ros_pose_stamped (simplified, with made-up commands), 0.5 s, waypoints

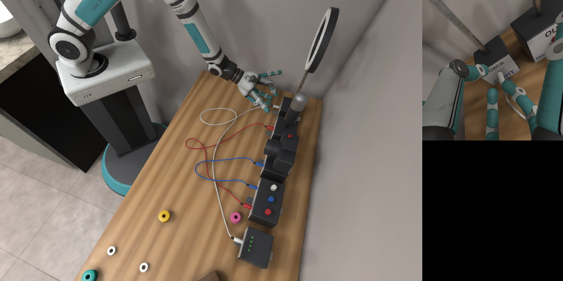R 469 584 84, 73 57 -38, -30 -23 -93, 30, tips 0 -23 147, 113 -37 129, 13 19 146, -13 18 146, -112 -36 130. Camera 868 65 719, -46 27 -85, 51 86 -1
pose: {position: {x: 0.4691, y: 0.5839, z: 0.0837}, orientation: {x: -0.746, y: 0.364, z: -0.245, w: 0.501}}
gripper: {position: 0.0296}
thumb: {thumb_x: 0.0000, thumb_y: -0.0230, thumb_z: 0.1469}
index: {index_x: 0.1126, index_y: -0.0368, index_z: 0.1294}
middle: {middle_x: 0.0134, middle_y: 0.0187, middle_z: 0.1462}
ring: {ring_x: -0.0133, ring_y: 0.0181, ring_z: 0.1462}
little: {little_x: -0.1117, little_y: -0.0365, little_z: 0.1301}

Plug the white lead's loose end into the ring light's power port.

pose: {position: {x: 0.4642, y: 0.5806, z: 0.0858}, orientation: {x: -0.746, y: 0.365, z: -0.245, w: 0.500}}
gripper: {position: 0.0302}
thumb: {thumb_x: 0.0000, thumb_y: -0.0228, thumb_z: 0.1468}
index: {index_x: 0.1126, index_y: -0.0364, index_z: 0.1294}
middle: {middle_x: 0.0138, middle_y: 0.0194, middle_z: 0.1462}
ring: {ring_x: -0.0130, ring_y: 0.0180, ring_z: 0.1461}
little: {little_x: -0.1128, little_y: -0.0365, little_z: 0.1290}
